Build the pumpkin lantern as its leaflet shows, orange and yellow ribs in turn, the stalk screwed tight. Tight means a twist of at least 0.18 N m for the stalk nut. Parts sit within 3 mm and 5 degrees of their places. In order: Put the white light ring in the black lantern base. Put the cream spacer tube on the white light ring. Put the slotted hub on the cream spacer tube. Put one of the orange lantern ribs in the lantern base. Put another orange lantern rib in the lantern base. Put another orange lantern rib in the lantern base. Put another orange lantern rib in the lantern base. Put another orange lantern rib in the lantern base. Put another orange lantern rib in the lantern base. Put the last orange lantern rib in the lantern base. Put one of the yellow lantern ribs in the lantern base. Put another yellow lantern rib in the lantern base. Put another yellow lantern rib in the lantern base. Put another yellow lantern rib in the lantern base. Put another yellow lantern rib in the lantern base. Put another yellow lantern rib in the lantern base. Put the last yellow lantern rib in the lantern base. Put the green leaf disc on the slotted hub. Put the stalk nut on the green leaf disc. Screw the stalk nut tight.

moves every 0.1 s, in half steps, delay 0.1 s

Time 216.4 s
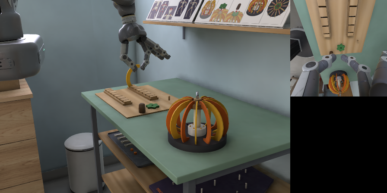C516 R489558566520597488584489554013t500481676i530625657m500517678r470624657e410443518

R465498600494406492500
R463500604496408491500
R464502609498408490500e498508504
R463504611500410490500e506514508
R464508613503416490500
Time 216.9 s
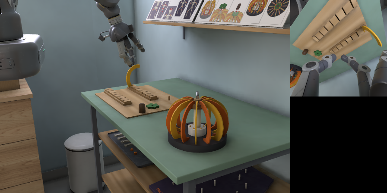C516 R479558596531595506508491599013t500481676i530625657m500517678r470624657e410445520

R474514606504428492500
R481522594505442494500
R492532572505460497500
R501538546503476498500
R507536524504488499500
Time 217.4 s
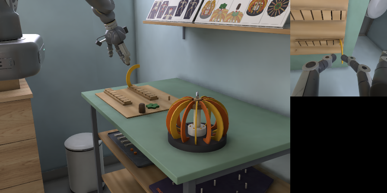C516 R474563620529593524455491589013t500481676i530625657m500517678r470624657e417454524

R510528510
R508516501
R503508500
R500502500
R502502499500500500500
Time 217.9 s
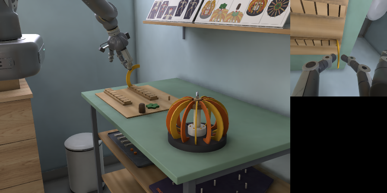C516 R475569624528592527451489586013t500481676i530625657m500517678r470624657e420460525

R502500499
hold
hold
R498508501498500497500
R498518501495502496500
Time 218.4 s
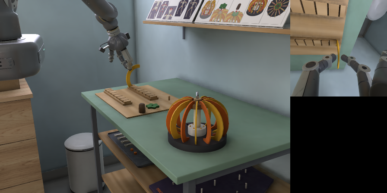C516 R475570624528592527451490586013t500481676i530625657m500517678r470624657e420460525

R501526504
R506524505
R508518504
R504510502
hold
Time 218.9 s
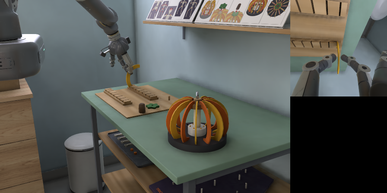C516 R476575625529592525451492587013t500481676i530625657m500517678r470624657e420467527

R500502500
hold
hold
Rt500504500m500495500
Rt500505500m500494500
Rm500494500
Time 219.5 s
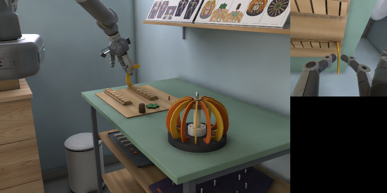C516 R476576625529592525451492587011t500482676i530625657m500516678r470624657e420468527

Rt500505500m500494500
Rt500505500m500495500
Rt500501500m500498499
R500498500t500503498i500498501m500493496r500498502
R500486500t500505497i500494505m500489494r500493506
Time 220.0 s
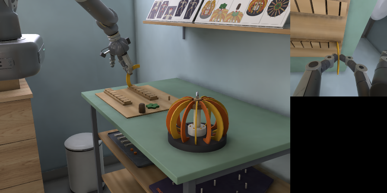C516 R476576625529592525451492587001t500486676i530625657m500511679r470624657e420468527

R500474500t500506497i500493506r500493506
R500462497i500492506m500490496r500492506
R503456493i500492506r500492506
R508454477500504500500t500506498i500492506r500492506
R519462455500512500500i500492505r500492505
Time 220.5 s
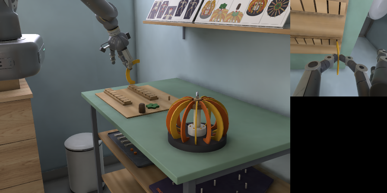C516 R476568625529592525451492587000t500487675i530614665m500509678r470615665e420462526

R531470429500520500500i500492505r500492505e481442479
R541478408499528498500i500492505r500492505
R544486396500536497500i500492505r500492505
R546490392500542497500
R548494391499546498500
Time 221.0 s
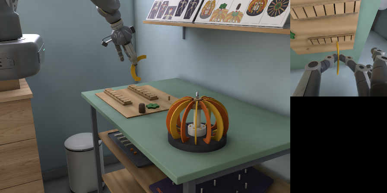C516 R485561604535592519471491595000t500487676i530603673m500509678r470602673e415446520

R548498391499550498500
R548500391499552498500
R546500392498554497500e480504502
R548502391498556497500e483512507
R547502393498556497500e491514509
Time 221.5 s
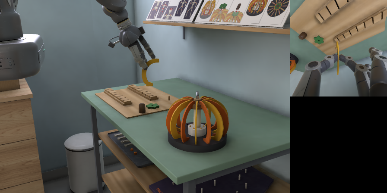C516 R498560574541591502517490598000t500487676i530599675m500509678r470599675e410440517

R549504392498556497500
R549504392498556497500
R549504392496554498500
R550506390496552498500
R551506391499550498500e533522509
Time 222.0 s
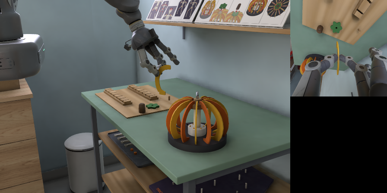C516 R513561540537590477568490572000t500487676i530599675m500509678r470599675e414445519

R550508390499548498500e539522507
R548510391497544500500
R547512393497538500500
R543514401497530500500
R536518411497524500500
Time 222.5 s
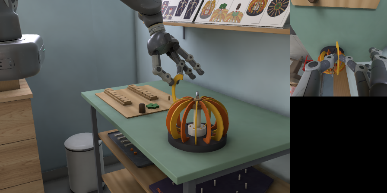C516 R524564513527589463591490541000t500487676i530599675m500509678r470599675e425449520

R524522430499514498500
R516526447499506498500
R510522466
R507514478
R504508488e500506503
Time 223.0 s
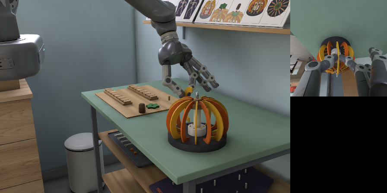C516 R531570494522588459595490530000t500487676i530599675m500509678r470599675e435452519

R500504493
R500502497
hold
hold
hold
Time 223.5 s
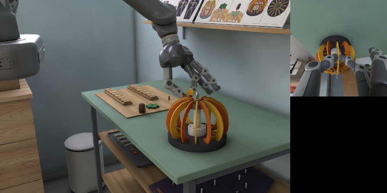C516 R531571493522588459595490530000t500487676i530599675m500509678r470599675e435453519

hold
R502504499501500502500
R504508499
R503508500500502503500
R501508502
R500506503503500500500
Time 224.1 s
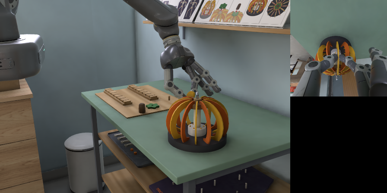C516 R532572493521589459595491529000t500487676i530599675m500509678r470599675e437453519

R500504500
R501504494506500501500
R501508492508500501500
R502508489511500502500
R502506489510500500500
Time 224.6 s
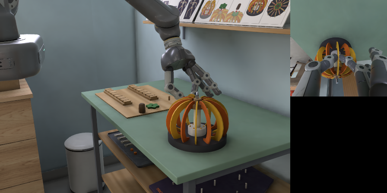C516 R532574492520591463595491529000t500487676i530599675m500509678r470599675e439452517

R501502494
hold
hold
hold
Rt500505498m500493497
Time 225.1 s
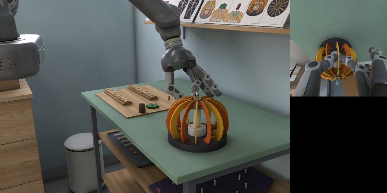C516 R532575491520592467595490529000t500487676i530599675m500509678r470599675e441449515

Rt500502499m500498499
Rt500499500m500501500
Rt500497500m500502500
Rt500496500m500503500
Rt500495500m500504500
Rt500497500i500505497m500504500r500505497
Ri500514491r500514491
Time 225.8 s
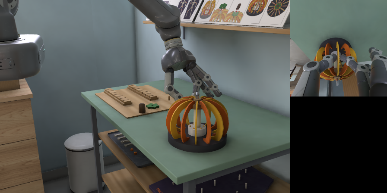C516 R532575491520592467595490529009t500482676i530600675m500515678r470600674e441449515

Ri500515491r500519487
Ri500515490m500501500r500515489
R500498500i500512490r500512491
R496484505r500507494
R492472510i500505496r500505496
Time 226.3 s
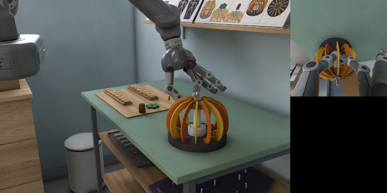C516 R532574491520592466595490529011t500482676i530619662m500516678r470621660e441449515

R492470510i500508493
R495476506
R498486504i500504496
hold
hold
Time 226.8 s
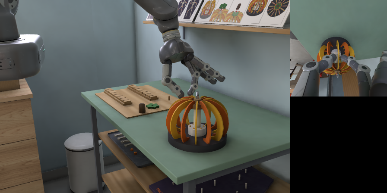C516 R531568493520592467595490529011t500482676i530625657m500516678r470625657e438445514

hold
Rt500496502m500504501
Rt500479507m500521506
Rt500457508m500546506
Rt500439501m500557500
Rt500447495m500552494
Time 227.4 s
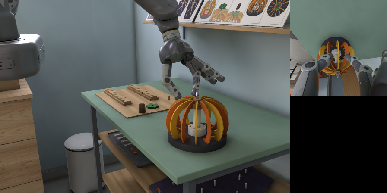C516 R531568493520592467595490529051t500464682i530625656m500538684r470625657e438445514

R500500500m500532493
Rt500480494
Rt500489496
hold
R500494500t500507499m500492500
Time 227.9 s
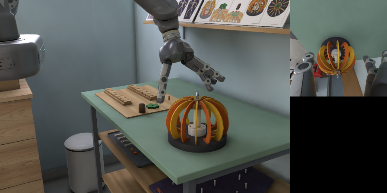C516 R531569493520592467595490529152t500409677i530625656m500590678r470625657e438445514

R498480501t500512499m500488500
R494468512t500510499m500489500
R485460528504500502500t500508499m500490499
R474464553508498504500t500507500m500489500
R464476577512498506500t500507500m500489500e473482497
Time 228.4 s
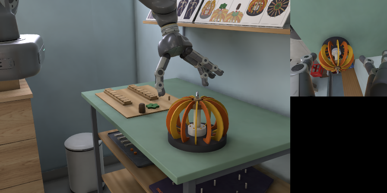C516 R528561498519593469595490529129t500421676i530625656m500574678r470625657e433439512

R455492595514500510500t500507500m500488500
R451508605517500510500t500507500m500489500
R453524604520498511500t500508500m500488500
R452536599521498512500t500508499m500488500
R455546595521498512500t500509499m500488499
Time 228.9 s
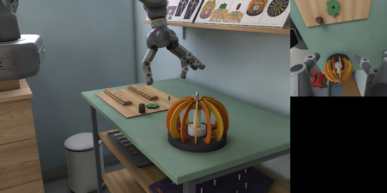C516 R516563525512598483596494529101t500431676i530625656m500556678r470625657e431439513

R456556594520498511500t500509500m500488493e514526512
R463562582517498510500t500509500m500489489e514534517
R468568566516498509500t500510500m500495492e519538516
R479566547512500506500t500510500m500498495
R488560528507500503500t500510498
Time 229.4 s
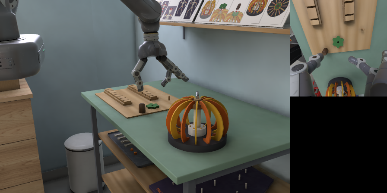C516 R506577547503600497595498530073t500443676i530625656m500539669r470625657e433446517

R495548513506500501500t500512491
R500534503t500508495i500499501m500497499
R500522497t500508501i500495504m500487496r500497502
R500512497t500501496i500500501m500501500r500500499
Rt500504496i500500501m500498500r500499500
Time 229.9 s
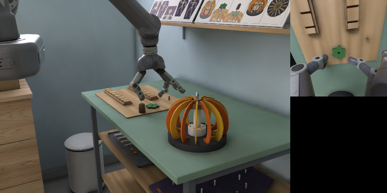C516 R504589551501600500595499530054t500457671i530623658m500535665r470624658e437453519

Rt500499496i500502498m500507502r500502498
R502500499t500499496
Ri500501499
Ri500505496
R500500500i500505496
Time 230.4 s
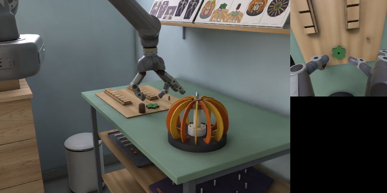C516 R504590550502600501595498530055t500459665i530620661m500538667r470624657e437454519

hold
hold
R501514502
R501530502
R503538500
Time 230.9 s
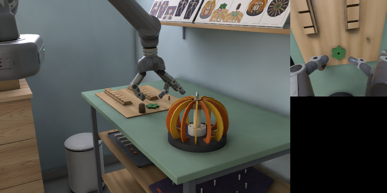C516 R504591551502600501595498530056t500459665i530624658m500539667r470624657e437455519

R501534502
R500524500
R500512500
R500504500
hold
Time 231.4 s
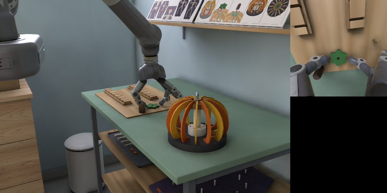C516 R504598551501600501595499530056t500459664i530623658m500539667r470624657e440460520

hold
R502506499t500505495m500495494
R502510499t500505494
R503510500m500496495
R500506500t500501499m500501500
Rt500499504i500500499m500498500r500499501
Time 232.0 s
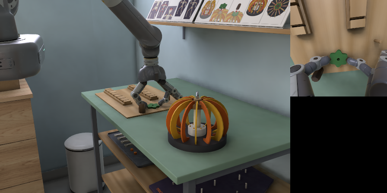C516 R505600551501600501595499530048t500463659i530623658m500534661r470624657e440461520

Rt500500505i500498502m500496500r500497503
R500502500t500501503i500497503m500494497r500496504
Rt500502500i500498502r500494505
Rt500503497i500497502m500494498r500492506
Rt500504496m500496499r500492506
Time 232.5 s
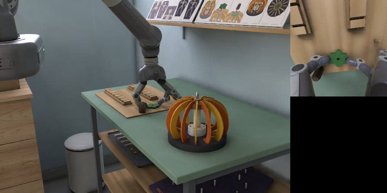C516 R505599551501600501595498530046t500462661i530618663m500532659r470618663e440461520

R500502500i500499501m500496500r500494505
R499490498r500496503
R500474497
R507458483
R516450464t500504498i500499500m500495498r500497502
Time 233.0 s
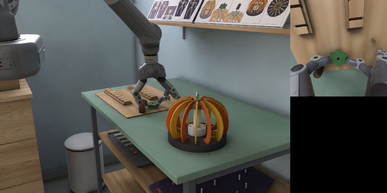C516 R505596550502600501595498530045t500464658i530616664m500532660r470611668e440459520

R526446440i500498502m500494498r500495503e509450474
R534442420t500505498i500497502m500493498r500494504e516446467
R539442409i500493505m500492497r500494503e523444460
R542442402t500506498m500491497r500494503e528446456
R543446401i500493504m500490497r500494503e528450453
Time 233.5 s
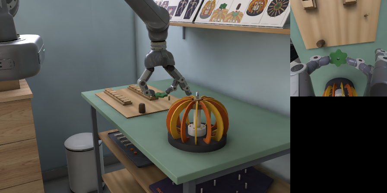C516 R513580531502600501595498530045t500464658i530611668m500532660r470604672e443444511

R542448400i500495503r500494503e530454452
R542448400i500495503r500494503e528458453
R543448401i500494503e527462452
R544450399e527468452
R544452399e527472452
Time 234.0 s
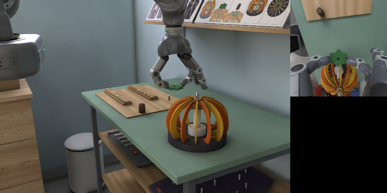C516 R526564500502600501595498530045t500464658i530600674m500532661r470596676e452429495

R542456402i500496502m500490496e526476453
R539460406e525480456
R536468419i500496502r500499500e522486462
R531476432e521492471
R522490448
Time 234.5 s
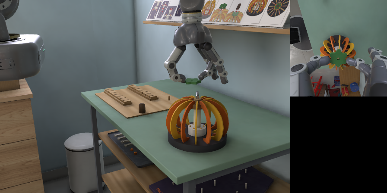C516 R535555478502600501595498530045t500464658i530596676m500532660r470595676e457424485

R515504462
R507514483
R502518496
R500514500
R500508500
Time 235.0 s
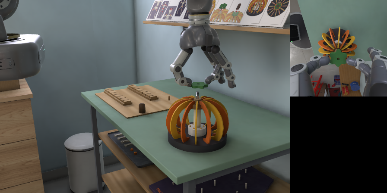C516 R538557471501600501596499530045t500464658i530596676m500532660r470595676e462425481

hold
hold
hold
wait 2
R496502498
R496506498502500499500
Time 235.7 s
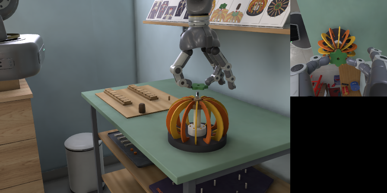C516 R538558471502600501595498530045t500464658i530596676m500532660r470595676e462425481

R496508498
R499508498
R500508500
R500510500
R499510498
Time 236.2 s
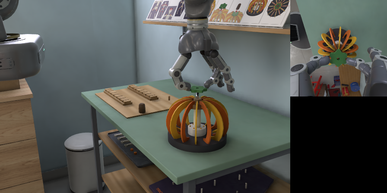C516 R537560471502600501595498530045t500464658i530596676m500532660r470595676e463425481

R502510499
R500510500
R500510500
hold
hold
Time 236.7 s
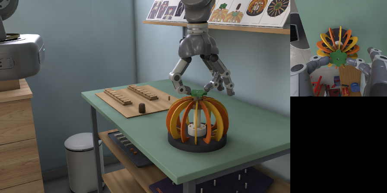C516 R537563471502600501596498530045t500464658i530596676m500532660r470595676e464427481

hold
R500510500
R500520500
R500518500
R500510500
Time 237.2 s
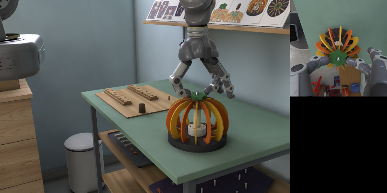C516 R537566471502600501595498530045t500464658i530596676m500532660r470595676e465428482

R500504500
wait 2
Rt500503499m500495498
R499500498t500501500m500499500
Rt500499502m500502500
R500496500t500497505m500503500
R500490500t500496507m500505503
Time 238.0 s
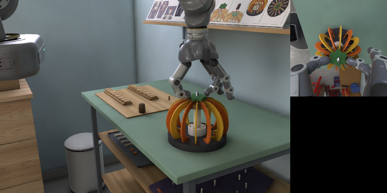C516 R537566471502600501595498530045t500464658i530596676m500532660r470595676e466429482

R500484500t500496508i500510495m500508509r500510495
R500480500t500497504i500517490m500506508r500520489
R500482500t500496503i500517490
R500488500i500516489r500515490
Rt500498500i500513490r500512491
